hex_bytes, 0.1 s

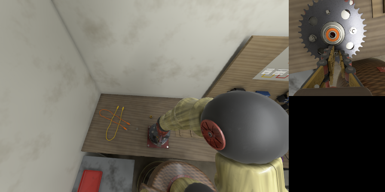R 106 840 218, 1 100 -1, 97 -1 -25, 11. Base. Camera 976, 0 82 57, 100 0 0

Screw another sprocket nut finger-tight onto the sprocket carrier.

7FB7FD8027FA7FE85FCCF800800800
